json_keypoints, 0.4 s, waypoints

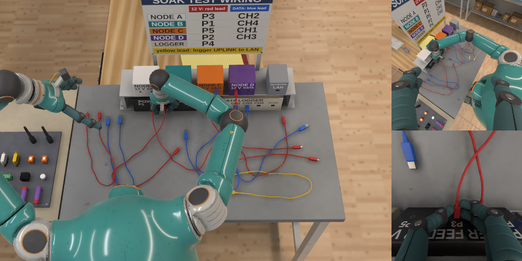R 564 -185 905, 11 -1 -99, 13 99 0, 10, tips 0 -14 145, 12 13 146, -12 14 146. L 295 28 1414, 19 -60 -78, -95 -30 0, 126, tips 0 75 145, 12 -74 147, -12 -74 147. Base. Camera -428 -143 2433, 50 -8 -86, -19 -98 -2
{"right": {"points": [550.1, -183.8, 1024.6, 561.7, -200.2, 905.4, 565.8, -170.6, 905.4], "thumb": [0.0, -13.6, 144.8], "index": [11.5, 13.0, 146.0], "middle": [-11.5, 13.8, 145.8]}, "left": {"points": [271.5, 100.5, 1507.5, 225.0, 6.3, 1414.2, 364.3, 50.6, 1414.6], "thumb": [0.0, 75.1, 145.4], "index": [11.5, -74.0, 146.6], "middle": [-11.5, -74.0, 146.6]}, "base": [0.0, 0.0, 0.000]}

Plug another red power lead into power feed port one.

{"right": {"points": [529.0, -179.8, 1050.9, 539.6, -203.9, 931.7, 545.8, -158.9, 931.8], "thumb": [0.0, -22.7, 145.8], "index": [11.5, 21.2, 147.1], "middle": [-11.5, 21.3, 146.9]}, "left": {"points": [271.6, 100.7, 1507.4, 225.1, 6.5, 1414.1, 364.3, 50.8, 1414.4]}, "base": [-0.2, 0.0, 0.000]}
